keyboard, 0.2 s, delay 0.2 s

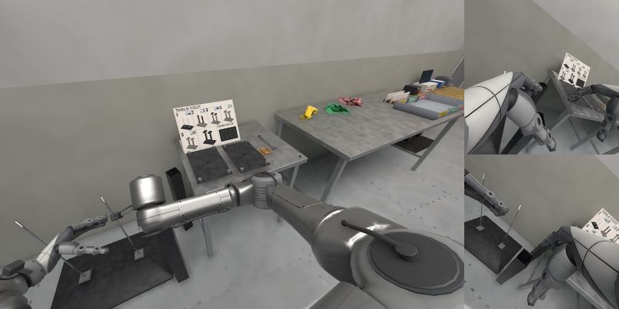R -285 537 380, 0 100 0, -55 0 84, 104, tips 9 -10 133, 25 112 135, 6 113 135, -11 113 131. L -420 539 303, 76 42 49, 55 0 -84, 104, tips 9 10 133, 25 -112 135, 6 -113 135, -11 -113 131. Base. Head -27 36. Camera 1420, 0 59 81, 100 0 0

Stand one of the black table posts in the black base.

B 39 20 -2.9
